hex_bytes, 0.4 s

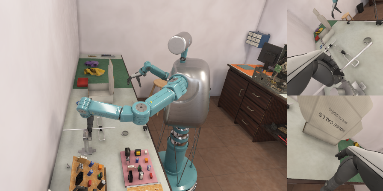R -13 783 1663, 0 100 0, -96 0 27, 96, tips 15 -12 123, 21 106 124, 4 106 125. L -244 742 939, 2 100 -9, 18 -9 -98, 19, tips 14 -31 124, 20 -65 125, 4 -65 125. Base. Camera 886, 4 47 88, 100 -9 0

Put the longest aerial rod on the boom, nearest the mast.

800800800800800800000800800800800800800800800800800800800800800800CE57F68E984A8057628337FB7A8823800800800
